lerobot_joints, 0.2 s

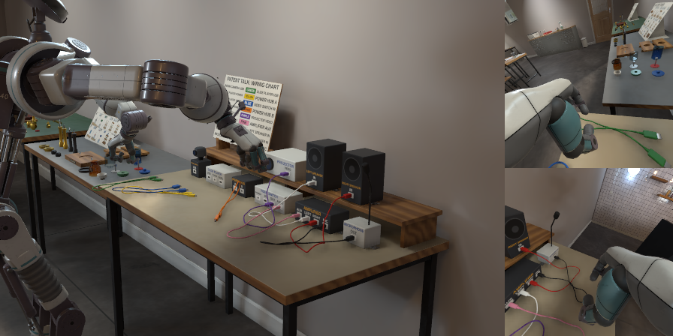R joints 128 77 -126 122 -129 94 -36, 579 -513 1036, 25 0 -97, -1 -100 0, 20, tips 24 30 133, 25 86 135, 9 54 93. L joints 112 47 -130 123 -108 98 24, 498 323 898, 23 13 -96, 49 -87 -1, 13, tips 24 -35 133, 26 -81 135, 9 -54 93. Torso joints 523. Base. Camera -581 -2102 1571, 57 78 -26, 81 -59 0
{"right_j1.pos": 127.7, "right_j2.pos": 76.6, "right_j3.pos": -125.9, "right_j4.pos": 122.4, "right_j5.pos": -128.8, "right_j6.pos": 94.1, "right_j7.pos": -36.2, "right_grip.pos": 17, "right_thumb_x.pos": 24.0, "right_thumb_y.pos": 29.8, "right_thumb_z.pos": 133.4, "right_index_x.pos": 25.3, "right_index_y.pos": 86.5, "right_index_z.pos": 135.3, "right_middle_x.pos": 8.8, "right_middle_y.pos": 54.3, "right_middle_z.pos": 92.6, "left_j1.pos": 112.3, "left_j2.pos": 46.8, "left_j3.pos": -129.7, "left_j4.pos": 123.0, "left_j5.pos": -107.6, "left_j6.pos": 98.4, "left_j7.pos": 24.3, "left_grip.pos": 11, "left_thumb_x.pos": 23.9, "left_thumb_y.pos": -34.8, "left_thumb_z.pos": 133.0, "left_index_x.pos": 25.8, "left_index_y.pos": -81.4, "left_index_z.pos": 134.8, "left_middle_x.pos": 8.5, "left_middle_y.pos": -54.2, "left_middle_z.pos": 93.0, "t1.pos": 523.1, "forward.pos": 0.0, "left.pos": 0.0, "turn_left.pos": 0.0}

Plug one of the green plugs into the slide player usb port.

{"right_j1.pos": 127.6, "right_j2.pos": 76.6, "right_j3.pos": -125.9, "right_j4.pos": 122.3, "right_j5.pos": -128.8, "right_j6.pos": 94.1, "right_j7.pos": -36.1, "right_grip.pos": 17, "right_thumb_x.pos": 23.9, "right_thumb_y.pos": 29.7, "right_thumb_z.pos": 133.4, "right_index_x.pos": 25.2, "right_index_y.pos": 86.4, "right_index_z.pos": 135.3, "right_middle_x.pos": 8.9, "right_middle_y.pos": 54.2, "right_middle_z.pos": 91.9, "left_j1.pos": 113.6, "left_j2.pos": 46.3, "left_j3.pos": -133.2, "left_j4.pos": 124.3, "left_j5.pos": -119.2, "left_j6.pos": 95.6, "left_j7.pos": 14.0, "left_grip.pos": 11, "left_thumb_x.pos": 23.5, "left_thumb_y.pos": -34.3, "left_thumb_z.pos": 133.3, "left_index_x.pos": 25.5, "left_index_y.pos": -82.1, "left_index_z.pos": 135.0, "left_middle_x.pos": 8.3, "left_middle_y.pos": -54.3, "left_middle_z.pos": 93.4, "t1.pos": 523.8, "forward.pos": 0.0, "left.pos": 0.0, "turn_left.pos": 0.0}
